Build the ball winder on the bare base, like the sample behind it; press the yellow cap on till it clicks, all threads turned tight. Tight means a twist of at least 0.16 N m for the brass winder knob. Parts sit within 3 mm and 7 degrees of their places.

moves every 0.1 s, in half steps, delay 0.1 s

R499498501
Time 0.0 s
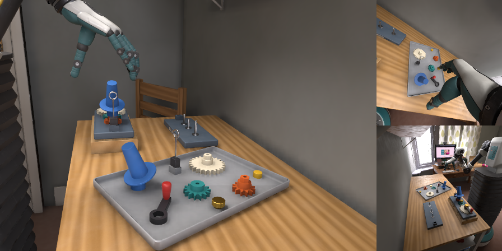C518 R458523403500600500599500513096t515488623i521606624m504606625r487607622l472604602e396533364

hold
Ri501500500r500489501l500498501
R497496503i502500500m501500500r500458494l502476507
Ri502500500m502500500r502437467l506446496
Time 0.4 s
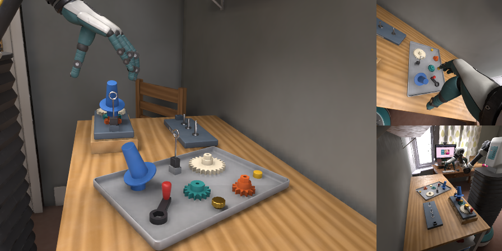C518 R458523403500600500599500513096t515488623i522605624m504606625r487588622l472597606e396533364

Rm502500500r503451448l507440468
Rl505463455
Rl501490466
hold
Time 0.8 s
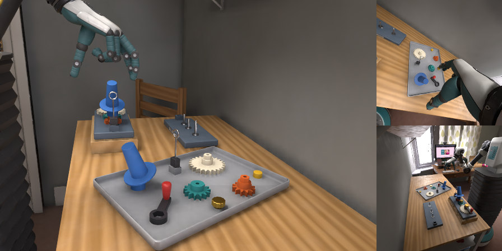C518 R458522403500600500599500513096t515488623i523606624m506606625r490539571l479538566e396533364

Rt500501500i500499500m500499500r500501495l500501494
R502496510504500498500t500512501i500485501m500488500
R507492522511498497500t500512501
R509486546528496496500t500514501i501488500m500488500
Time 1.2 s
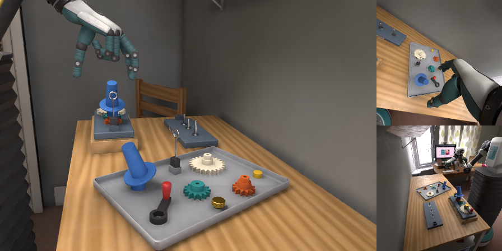C518 R458522405501600503599499514082t515498624i523593625m506597625r490540566l479539560e396533365

R515480573545494495500t500513500i501489500m500488500
R511474597568496500500t500513500i500489500m500488500
R504472612587496509500t500506500i500495500m500489500
R494472608600502521500t500504500i500497500m500495500
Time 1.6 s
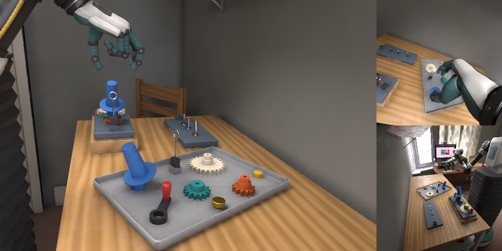C518 R461518424499590545599493515055t515512624i524581625m506582625r490540566l479539560e394535367

R486472590603506532500t500504500i500497500
R485472567604512541500t501517498i499491499m500494498r500500498l500501498
R491474543598516547500t500505500i500497500m500496500r500500499l500501500
R501478517594520551500t500496500i500502500m500501500r500500501
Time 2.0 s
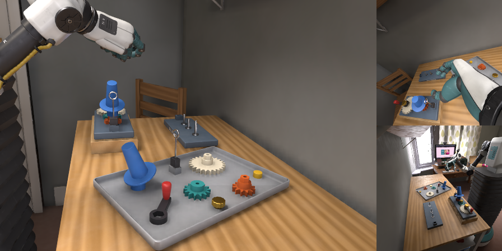C518 R458510440488539591599511509038t516523624i523575625m506576624r490540565l478539559e383540369

R511480497593522555500m500503501r500500501
R524484476590524558500i500503500
R538490459588526558500
R548498441586530557500
